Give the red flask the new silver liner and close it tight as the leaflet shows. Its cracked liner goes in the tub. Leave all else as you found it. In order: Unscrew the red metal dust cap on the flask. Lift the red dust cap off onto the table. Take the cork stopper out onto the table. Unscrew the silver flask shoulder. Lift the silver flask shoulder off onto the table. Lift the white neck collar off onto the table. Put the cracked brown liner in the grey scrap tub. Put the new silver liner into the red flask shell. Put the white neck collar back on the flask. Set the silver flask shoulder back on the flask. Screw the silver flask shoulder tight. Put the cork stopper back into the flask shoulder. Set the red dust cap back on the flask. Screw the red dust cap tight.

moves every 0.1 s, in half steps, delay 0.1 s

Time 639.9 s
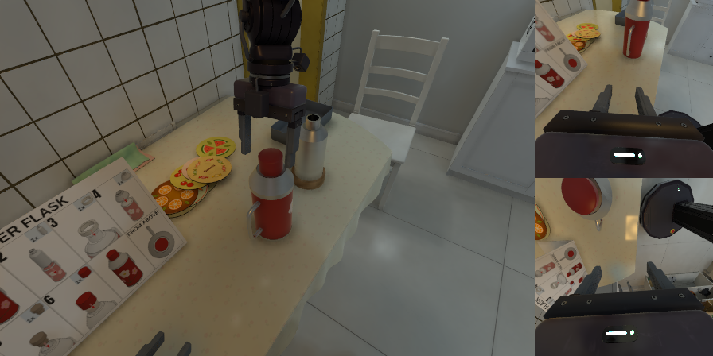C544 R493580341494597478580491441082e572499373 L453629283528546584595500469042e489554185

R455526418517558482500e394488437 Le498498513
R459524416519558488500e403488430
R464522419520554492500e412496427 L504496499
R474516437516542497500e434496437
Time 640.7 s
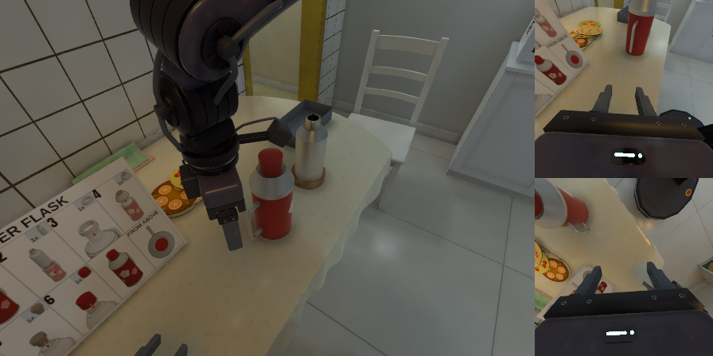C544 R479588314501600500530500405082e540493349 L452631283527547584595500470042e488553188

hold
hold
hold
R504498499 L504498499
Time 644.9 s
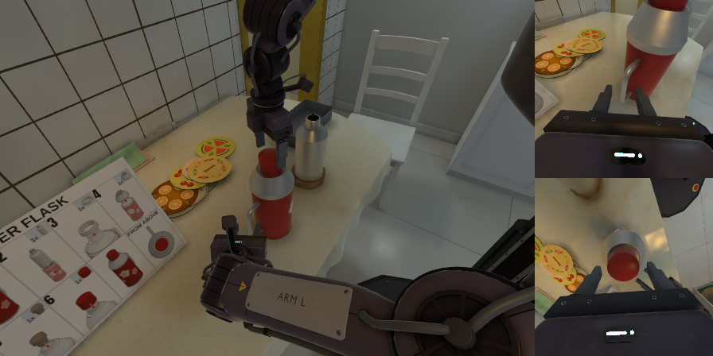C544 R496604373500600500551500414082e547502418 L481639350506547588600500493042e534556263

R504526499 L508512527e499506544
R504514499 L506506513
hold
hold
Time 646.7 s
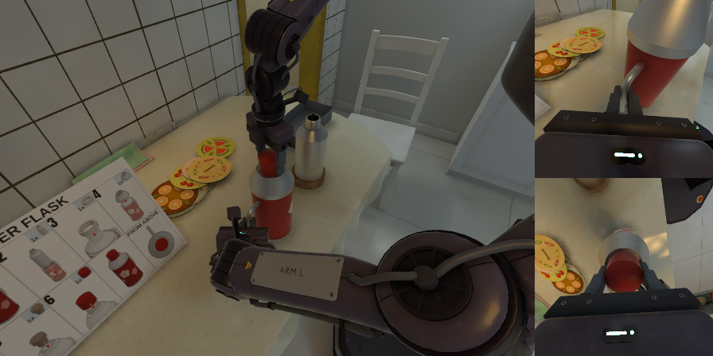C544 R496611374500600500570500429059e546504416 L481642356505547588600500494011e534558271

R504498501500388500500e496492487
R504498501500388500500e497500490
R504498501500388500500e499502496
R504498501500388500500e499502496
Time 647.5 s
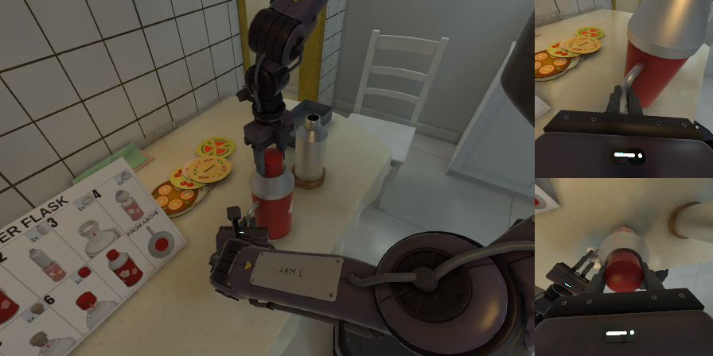C544 R496610374500600500562500578059e546500414 L481642357506547588600500494011e534557271

R505498503502388499500e498500494
R505498503500390500500e499502496
R505498503500390500500e498502494
R503498503502388499500e498500494
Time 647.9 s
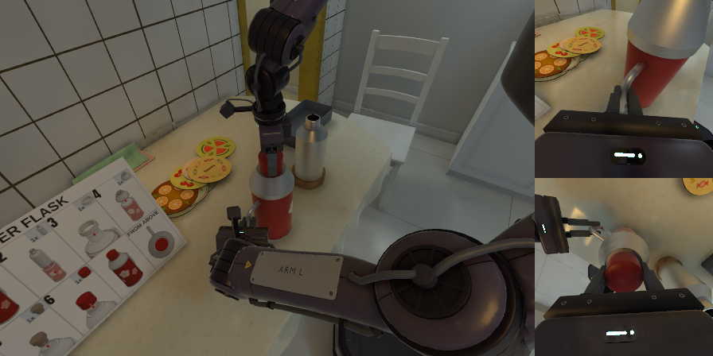C544 R496610374500600500482500598059e546500414 L481642357506547588600500494011e534558271

R503498503502388499500e495506491
R503498503500390500500e497508497
R503498503500390500500e496508495
R503498503500388500500e498500492
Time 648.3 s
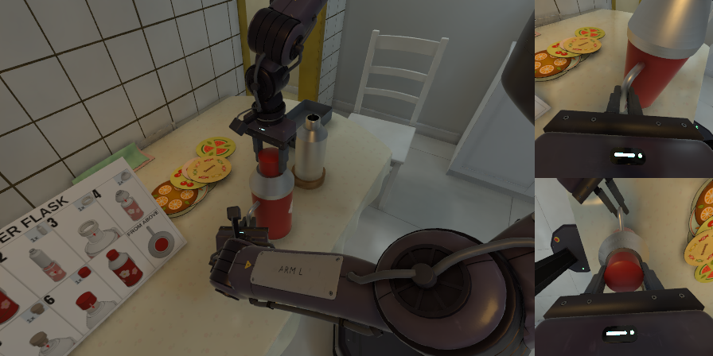C544 R496610374500600500415500552059e546500414 L481642357506547588600500494011e534557271

R503498503500388500500e498500494
R503498501500390500500
R503498501500414500500
R503498501500458500500
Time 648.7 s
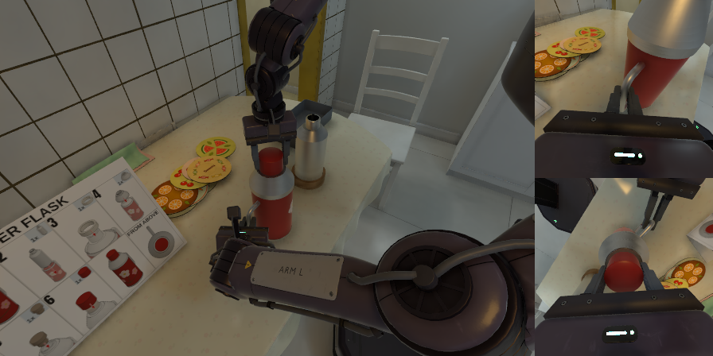C544 R496610374500600500404500470059e546499413 L481642357506548588600500494011e534557271

hold
hold
R503498503500500500515
hold
hold
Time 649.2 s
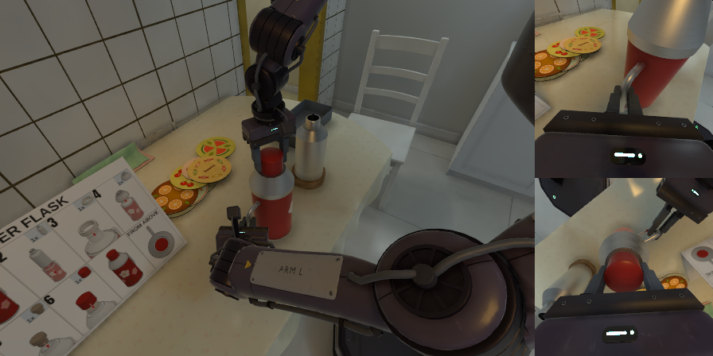C544 R496610374500600500412500453059e546497412 L481642357506548588600500494011e534557271

hold
hold
L504496499501500502500
R504498499500508500500
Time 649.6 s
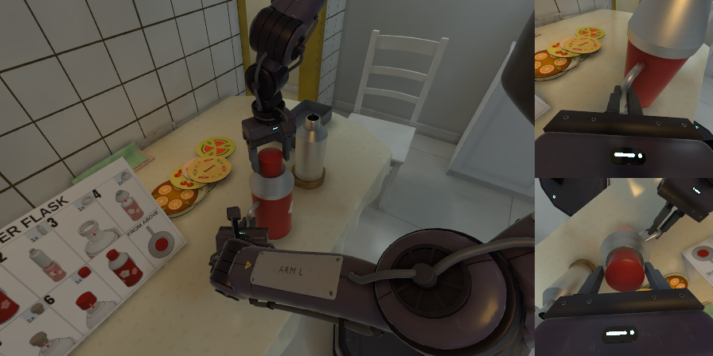C544 R496610374500600500412500453074e546497412 L481643356506547588600500494011e534558271

R503498497500546500500
R504500499500588500500
R503500501501606502500
R503500501500608500500
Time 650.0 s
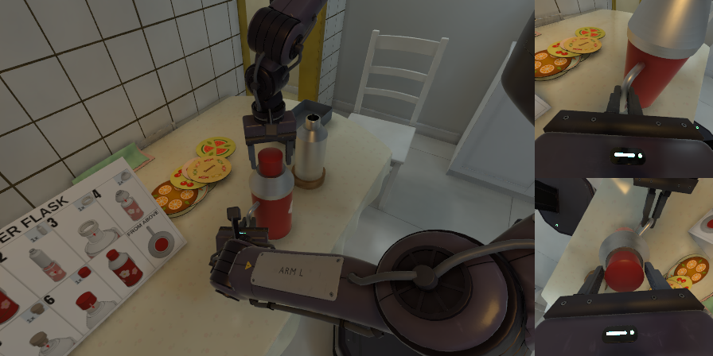C544 R496610374500600500400500496074e546500414 L481643356505547588600500494011e534558271

R504498499500608500500
R504498499500608500500
R504498499500608500500
R502498499500608500500
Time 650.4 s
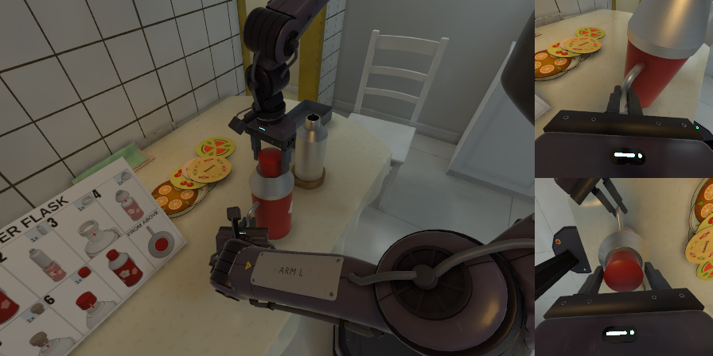C544 R496610374500600500429500571074e547507418 L481643356505547588600500494011e534558271

R502498499502608499500
R504500499502600499500
R504500499500562500500
hold
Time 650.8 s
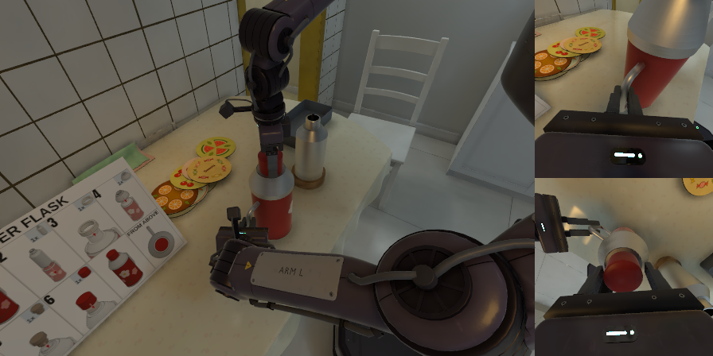C544 R496610374501600500497500600074e547513419 L481643356505547588600500494011e534558271

hold
R502498499501500502500
hold
hold
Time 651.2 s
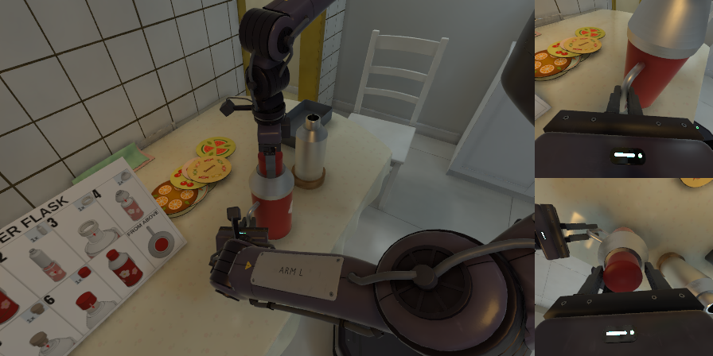C544 R496610374500600500501500600074e548514420 L481643356505547588600500494011e534558271

R503498501500500500460
R504498501500500500460
R504498499500500500460
R502498499500500500460
R503498501500500500460
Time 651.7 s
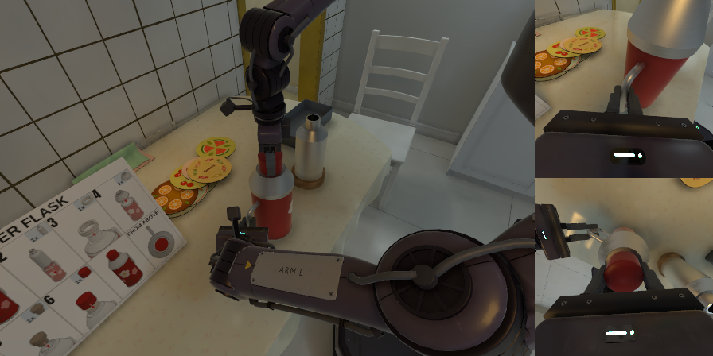C544 R496610374500600500501500600059e548514420 L481642356505547588600500494011e534558271

R503498501500500500490
R503498501500492500490
R503498501500454500490
R503498501500414500500
R503498501500396500500
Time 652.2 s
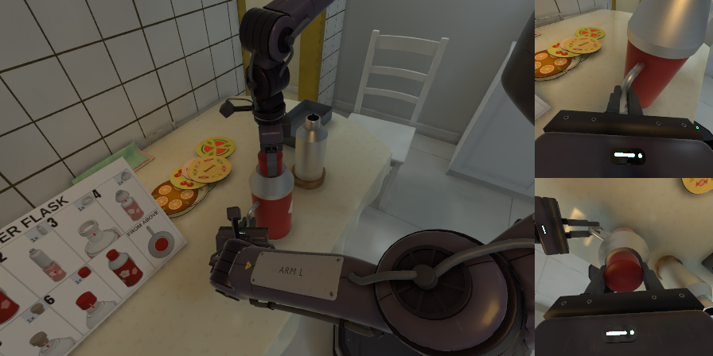C544 R496610374500600500486500599059e548513419 L481642356505547588600500494011e534558271

R503498501500392500500e493468483
R503498501500390500500
R503496501500392500500
R504496501500392500500
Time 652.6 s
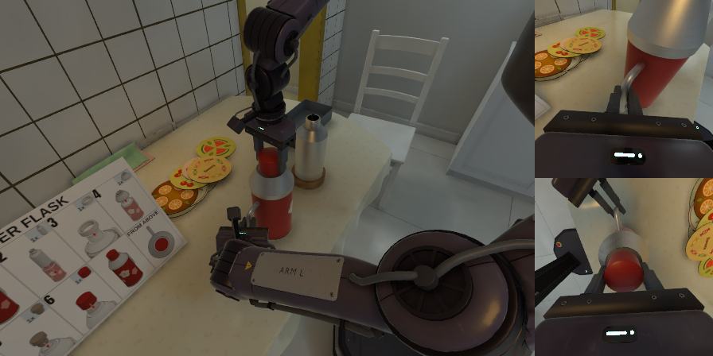C544 R496610374500600500418500558059e547506417 L481642356505547588600500494011e534558271

R504494501500392500500
R504494501500392500500
R504492501500400500500
R504494501502438499500
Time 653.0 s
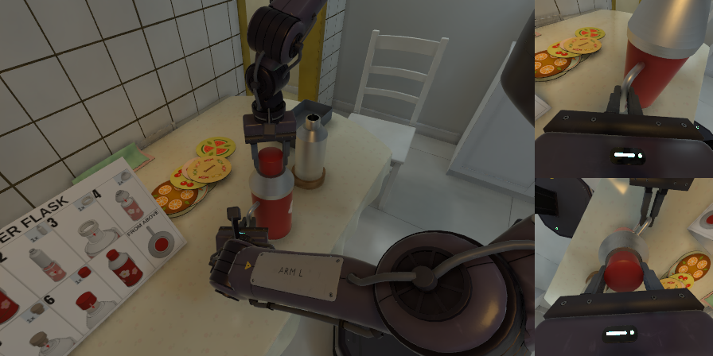C544 R496610374499600500402499480059e546500415 L481642356506547588600500494011e534558271

R504498499502478499500
hold
hold
R504476501
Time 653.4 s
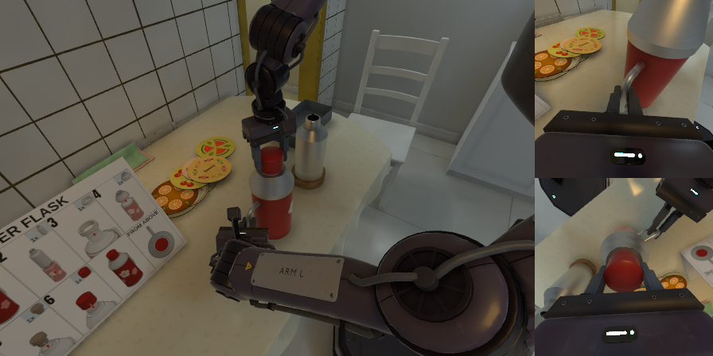C544 R496609374500600500412500453059e546497413 L481642356505547588600500494011e534558271

R507450502500502500500
R526430509500516500500
R549424516498532501500
R575440525498546501500
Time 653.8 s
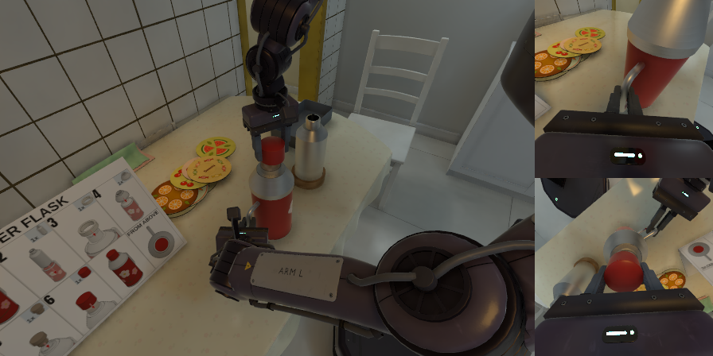C544 R498600375500600501409500458059e549492416 L481643356505547588600500494011e534558271

R596466533499556498500
R606490536499562498500e549498569
R601508535499564498500
R589540529501564497500
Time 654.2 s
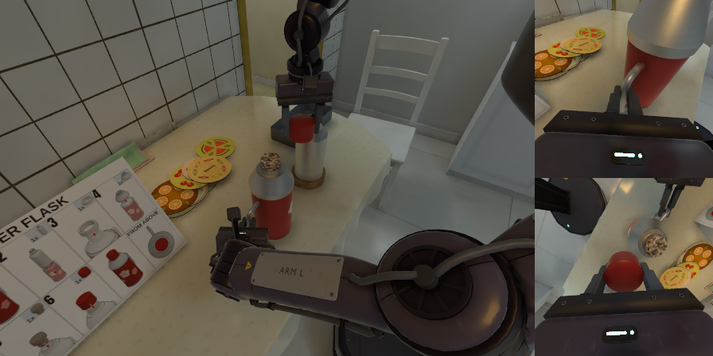C544 R517592381499600500400499497059e560488432 L481643356505547588600500494011e534558271

R572570524502566499500
R553590517500572500500
R539600511500576500500
R528604508500570500500e497590509
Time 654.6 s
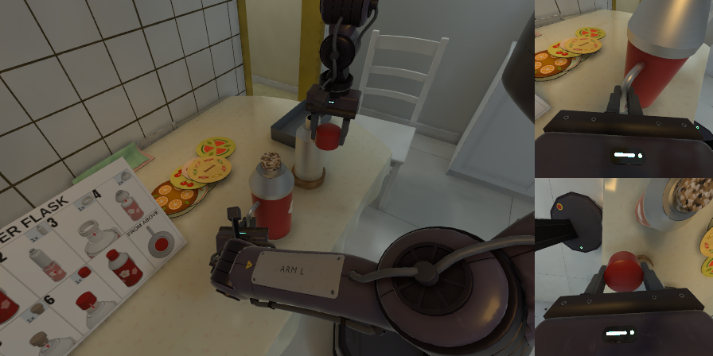C544 R533605387500600500412500547059e565497441 L481642356505547588600500494011e534557271

R520606504501564502500
R520606504501562502500
R518606503501560502500
R516606503500558500500
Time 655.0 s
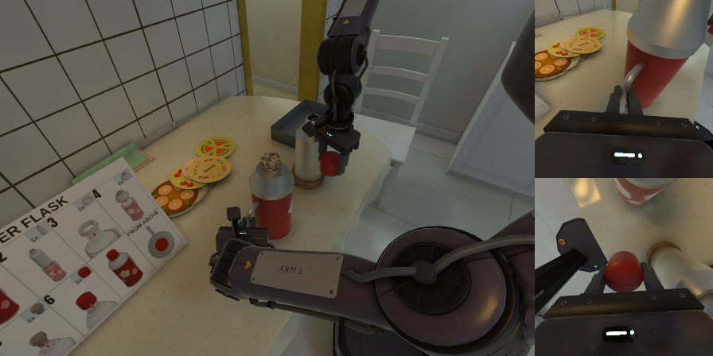C544 R537629389500600500446500584059e564516442 L481642356506547588600500494011e534557271

R516606503500558500500
R516604503501558502500
R513598502499554503500
R509582501499534503500
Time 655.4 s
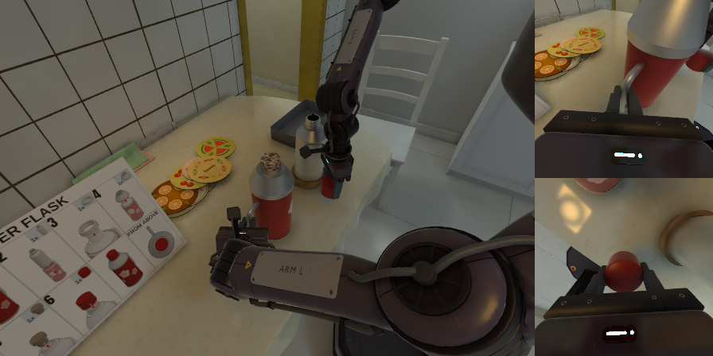C544 R541653390501600501488499599059e565533438 L481642356506547588600500494011e534557271

R504564501e494538473
R502546499
R502532499
R502516499
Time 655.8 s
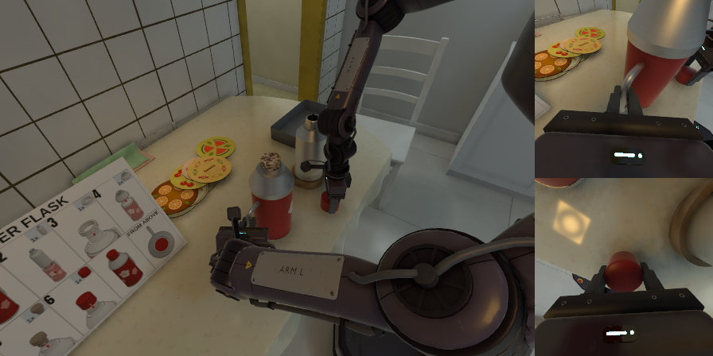C544 R542669390500600500503500600059e565542434 L481642356505547588600500494011e534558271

hold
hold
R502498499500500500516
hold
hold
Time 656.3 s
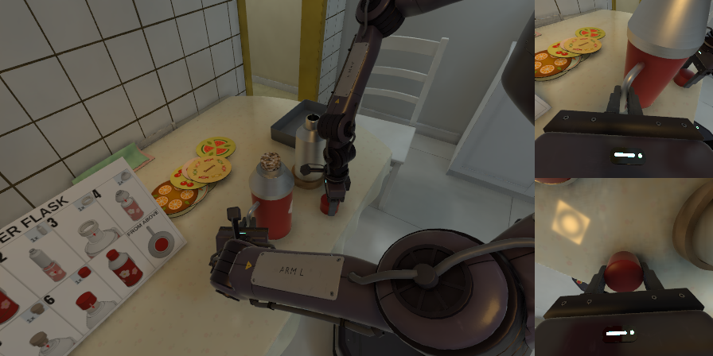C544 R542671390500600500503500600059e565544432 L481642356505547588600500494011e534558271

hold
hold
hold
R502496499
R502476499
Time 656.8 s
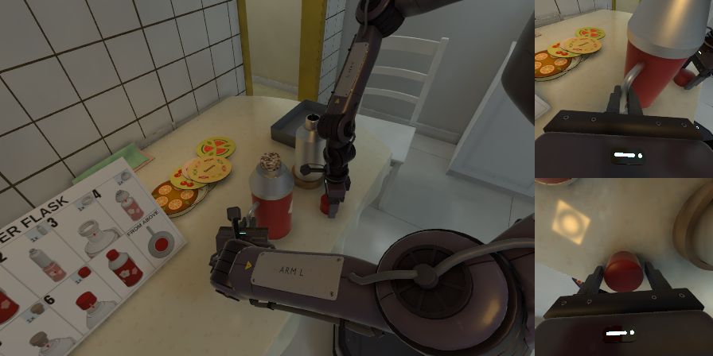C544 R542671390500600500503500600075e565544432 L481642356505547588600500494011e534558271

R502452499
R500432500501500502500
R496418499499498504500
R488408495499496509500
